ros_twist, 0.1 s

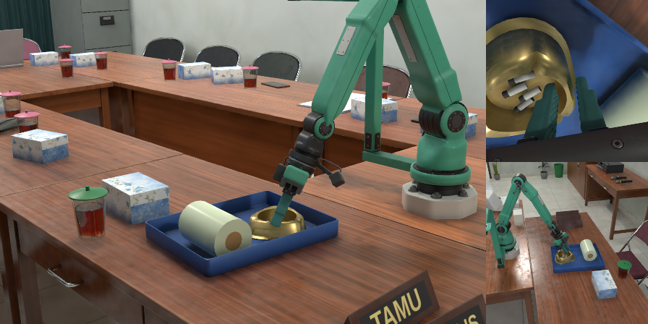R 414 -121 804, 44 -13 -89, 71 66 26, 21. Camera 1326 874 1325, -61 -74 -28, -77 64 -3

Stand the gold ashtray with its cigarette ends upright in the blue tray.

twist: {linear: {x: 0.000, y: 0.000, z: 0.000}, angular: {x: 0.00, y: 0.00, z: 0.00}}
gripper: {position: 0.034}
